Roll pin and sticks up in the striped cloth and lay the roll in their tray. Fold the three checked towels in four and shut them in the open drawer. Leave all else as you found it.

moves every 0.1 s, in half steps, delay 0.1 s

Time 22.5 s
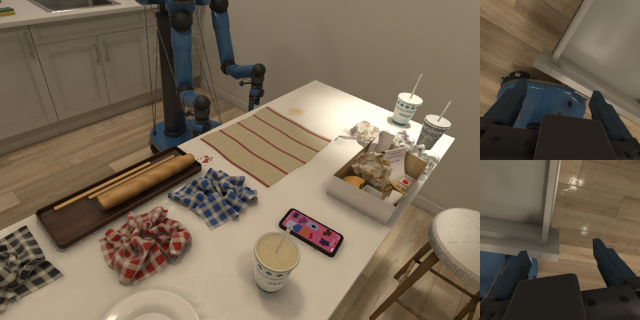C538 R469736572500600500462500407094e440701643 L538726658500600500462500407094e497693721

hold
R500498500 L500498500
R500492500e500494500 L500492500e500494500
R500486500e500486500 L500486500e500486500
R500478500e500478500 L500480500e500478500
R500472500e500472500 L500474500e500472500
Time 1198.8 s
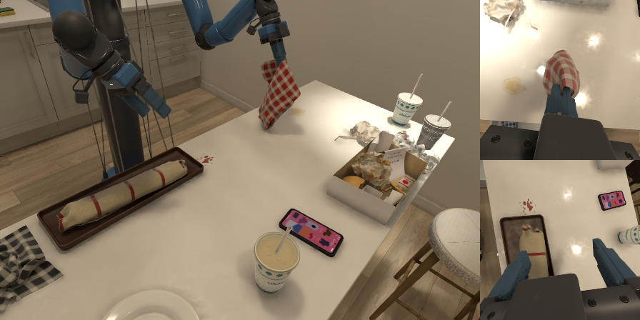C538 R456602415559580510565460436094e390596471 L542602507536587466426505433002e473602568

R500512500502500504500 L462538462509498510500
R500514500502500504500 L462538460509498510500
R498514500502500504500 L464540462507498512500
R498512500502500504500 L466540464507498512500
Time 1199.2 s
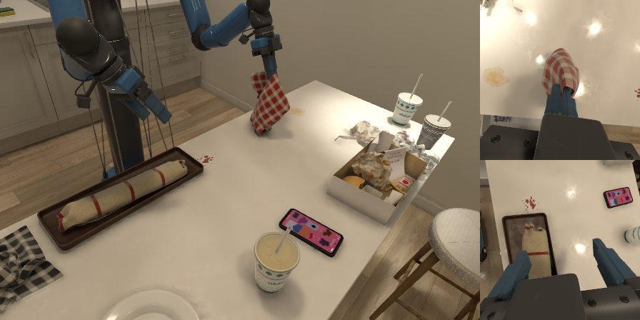C538 R456605415557581512566463435094e391596471 L534611499530591472427503432002e470601564

R498512502502500504500 L466540466509496510500
R500512502502500504500 L468540466509496510500
R498514502502500504500 L468540468509496510500
R498512500502500504500 L468540468509496512500
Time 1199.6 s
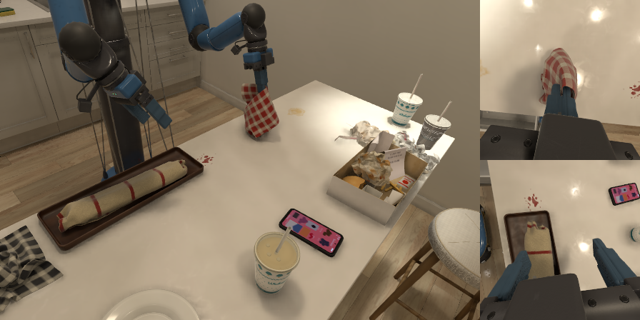C538 R456608416554583513567466434094e391596471 L527620491523595479428502430002e469600559

R498514500502500504500 L468542468509496512500
R500514500502500504500 L468542466509496510500
R498514500502500504500 L468542468508496508500
R498512500500500504500 L468542468508496508500
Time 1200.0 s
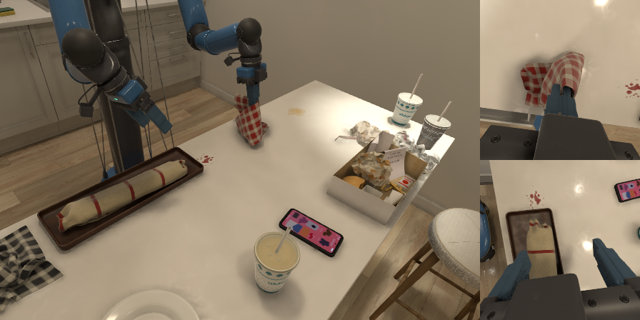C538 R456611416552584515568469434094e391596471 L520630484516598487431502428002e468597554

R498512502500500504500 L468544468508498508500
R500512502502500504500 L468546468508500506500
R500512500502500504500 L470544468506500504500
R498512500502500504500 L472544469506498504500
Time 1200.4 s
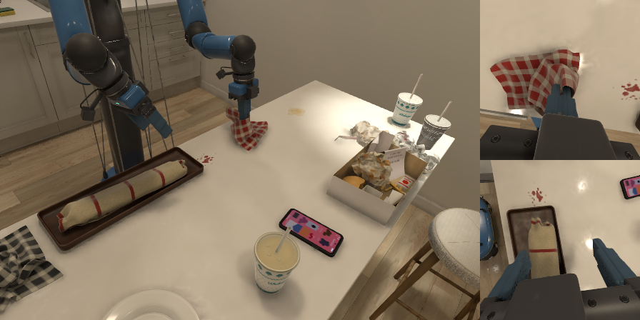C538 R455614416549586516569472434094e392595471 L513640476512599494431504427002e467594548

R498514502502500504500 L472542471506500504500
R500514502502500504500 L475538475506500504500
R500512502502500504500 L479532477504500502500
R498512500502500504500 L481528481
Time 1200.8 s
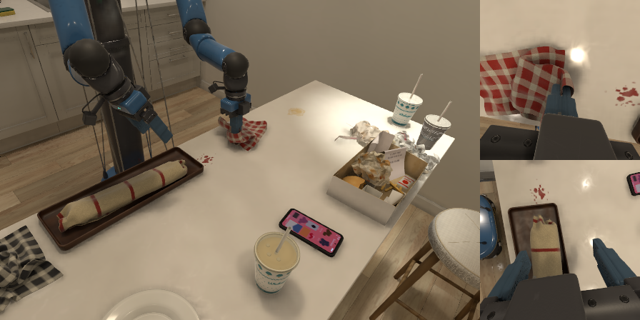C538 R455617416547587517570475433094e392595471 L507650470509600499432506427002e466589542

R498510500 L485522487502500500500
R498506500500500502500 L489516491
R500502502500500502500
R500500502
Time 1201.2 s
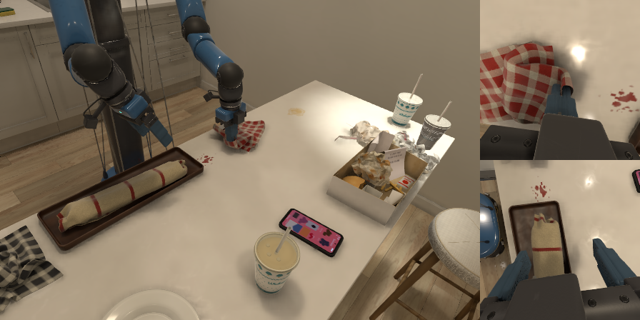C538 R455619416545588518571477433094e392595471 L504654467509600500432507427002e466588539

hold
L500500502
hold
hold
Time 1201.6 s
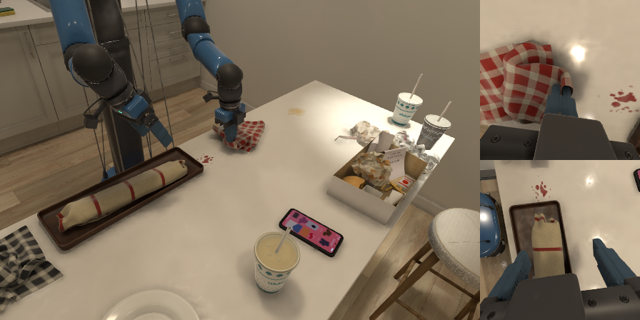C538 R455619416545588518571478433094e392595471 L504654467509600500432506427002e466588540

hold
L498500498500500500524
L494500494
L489498491
L487498487
L487498487
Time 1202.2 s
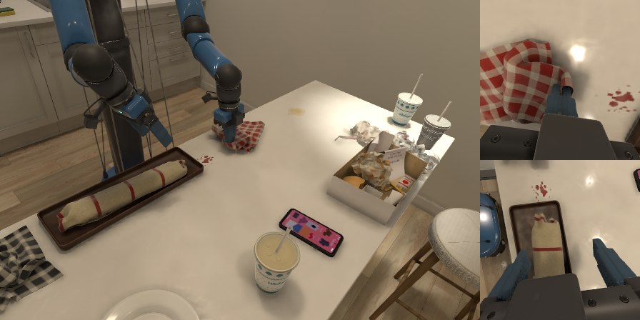C538 R455619416545588518571478433094e392595471 L503654466509600500432507427013e465587538

R500500500 L489498487
L494498492
hold
hold
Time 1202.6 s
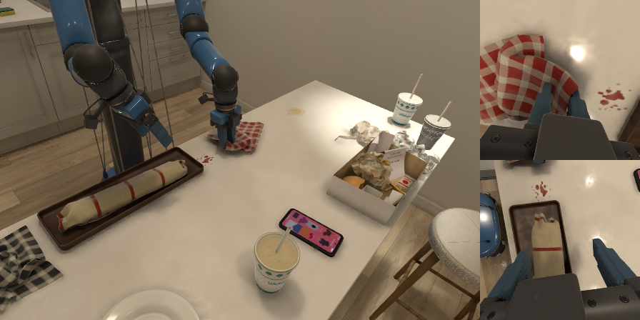C538 R455619416545588518571478433094e392595471 L501654463509600500432507427026e465585537

hold
hold
hold
R502500506498500500496 L498480498
R507502512498500502500 L496460496500500500508
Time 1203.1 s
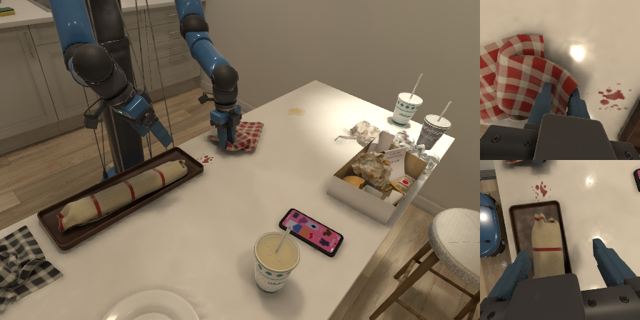C538 R455619416545588518571478433094e392595471 L501654464509600500432506427026e465585537

R511504517496502504495 L496450498500504500500
R513504523494502506495 L496448502500512500500
R513506525494502506500 L503454510500522498500
R513506523494502506495 L511464519498528496500
